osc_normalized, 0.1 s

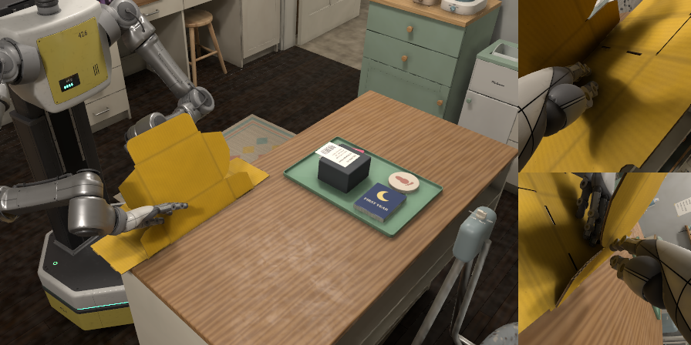R 695 -271 897, 41 20 -89, -20 97 13, 35, tips 30 104 102, 38 145 114, 5 166 110, -19 157 105. L 539 -84 817, 11 -7 -99, -86 49 -13, 38, tips 31 -106 99, 29 -155 105, 5 -166 109, -19 -157 105. Base. Camera 1418 -857 1822, -45 64 -62, 82 57 -1

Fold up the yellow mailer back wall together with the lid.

[0.106, -0.053, 0.010, 0.121, -0.037, 0.019, 0.32, 0.000, 0.000, 0.000, -0.006, 0.010, -0.010, 0.000, 0.000, 0.000, 0.000, 0.000, 0.000, -0.001, 0.000, 0.005, 0.000, 0.000, 0.000, -0.08, 0.000, 0.000, 0.000, 0.000, 0.000, 0.000, 0.000, 0.000, 0.000, 0.000, 0.000, 0.000, 0.000, 0.000, 0.000]
